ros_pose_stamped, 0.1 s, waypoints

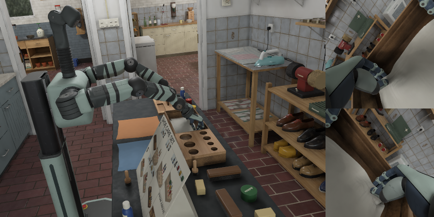R 676 -37 29, 0 0 -100, 100 -1 0, 3, tips 14 28 103, 18 44 105, 3 43 105, -11 47 102. L 679 140 22, 3 -1 -100, -100 2 -3, 2, tips 13 -29 103, 18 -43 105, 4 -43 104, -11 -47 103. Base. Camera 300 -1311 728, 14 91 -39, 98 -18 -8
right_pose: {position: {x: 0.6761, y: -0.0367, z: 0.0286}, orientation: {x: -0.712, y: -0.702, z: -0.001, w: 0.002}}
right_gripper: {position: 0.0030}
right_thumb: {thumb_x: 0.0137, thumb_y: 0.0279, thumb_z: 0.1034}
right_index: {index_x: 0.0176, index_y: 0.0436, index_z: 0.1049}
right_middle: {middle_x: 0.0030, middle_y: 0.0433, middle_z: 0.1045}
right_ring: {ring_x: -0.0110, ring_y: 0.0472, ring_z: 0.1024}
left_pose: {position: {x: 0.6793, y: 0.1404, z: 0.0220}, orientation: {x: -0.699, y: 0.715, z: -0.012, w: 0.008}}
left_gripper: {position: 0.0019}
left_thumb: {thumb_x: 0.0125, thumb_y: -0.0285, thumb_z: 0.1028}
left_index: {index_x: 0.0177, index_y: -0.0429, index_z: 0.1045}
left_middle: {middle_x: 0.0035, middle_y: -0.0433, middle_z: 0.1042}
left_ring: {ring_x: -0.0109, ring_y: -0.0469, ring_z: 0.1027}
base: {forward: 0.0000, left: 0.0000, turn_left: 0.000}

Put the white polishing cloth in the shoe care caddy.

right_pose: {position: {x: 0.6758, y: -0.0368, z: 0.0286}, orientation: {x: -0.712, y: -0.702, z: -0.001, w: 0.002}}
right_gripper: {position: 0.0236}
right_thumb: {thumb_x: 0.0125, thumb_y: 0.0213, thumb_z: 0.1046}
right_index: {index_x: 0.0176, index_y: 0.0576, index_z: 0.1053}
right_middle: {middle_x: 0.0035, middle_y: 0.0588, middle_z: 0.1054}
right_ring: {ring_x: -0.0100, ring_y: 0.0555, ring_z: 0.1025}
left_pose: {position: {x: 0.6800, y: 0.1403, z: 0.0206}, orientation: {x: -0.699, y: 0.715, z: -0.007, w: 0.005}}
left_gripper: {position: 0.0233}
left_thumb: {thumb_x: 0.0126, thumb_y: -0.0219, thumb_z: 0.1046}
left_index: {index_x: 0.0177, index_y: -0.0578, index_z: 0.1050}
left_middle: {middle_x: 0.0036, middle_y: -0.0591, middle_z: 0.1046}
left_ring: {ring_x: -0.0108, ring_y: -0.0556, ring_z: 0.1023}
base: {forward: -0.0001, left: 0.0002, turn_left: 0.000}
